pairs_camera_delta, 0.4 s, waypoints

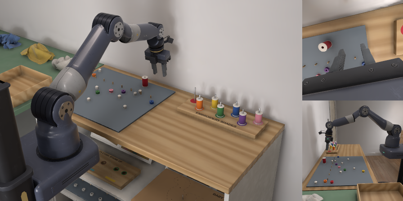R 41 -132 1980, 12 77 62, 84 25 -48, 41. Base. Camera 1009, -3 -86 -51

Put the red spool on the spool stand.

position x=-74 y=-2 z=+83 rotation rx=+0.2 ry=-7.7 rz=-4.4 | base forward=+0 left=+0 turn_left=+0.0
